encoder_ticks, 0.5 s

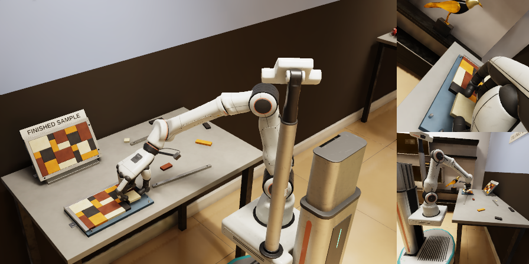R joints -37 8 113 46 50 -106, 404 458 874, 0 18 -98, 0 98 18, 27, tips 23 33 155, 24 99 156, 9 64 89, -14 62 79, -31 59 72. Torso joints 350. Base. Camera -754 1153 1982, 64 -57 -52, -66 -75 2
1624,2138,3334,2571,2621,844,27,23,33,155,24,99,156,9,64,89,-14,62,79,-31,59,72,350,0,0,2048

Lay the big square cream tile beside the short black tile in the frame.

1624,2157,3325,2589,2612,827,12,23,38,154,24,93,155,9,63,89,-14,61,79,-31,59,72,350,0,0,2048
